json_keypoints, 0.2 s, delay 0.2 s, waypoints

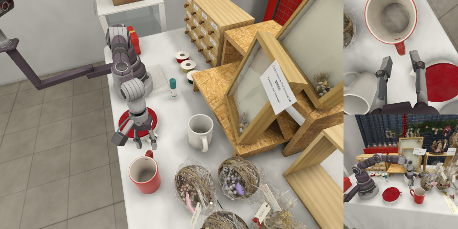R 383 -6 121, 11 -5 -99, -41 -91 0, 32. Camera 686 15 588, -63 13 -77, 29 95 -8
{"arm": {"points": [370.2, -0.2, 240.4, 394.0, 17.2, 121.2, 372.9, -30.0, 121.3]}}

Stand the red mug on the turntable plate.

{"arm": {"points": [374.0, -2.9, 204.9, 398.3, 14.2, 85.8, 377.2, -32.9, 86.0]}}
